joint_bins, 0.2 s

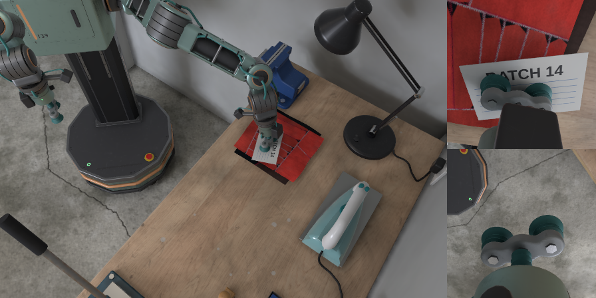R joints 138 2 62 95 52 -43 82, 486 24 222, 5 10 -99, 96 27 7, 40. L joints 114 14 -56 76 -46 -18 39, 562 624 43, 22 18 -96, 71 -70 4, 0. Torso joints 656. Camera 1135 382 1047, -50 8 -86, 14 99 1

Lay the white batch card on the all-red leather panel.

128 128 128 128 128 128 128 255 127 134 125 129 127 132 126 0 128
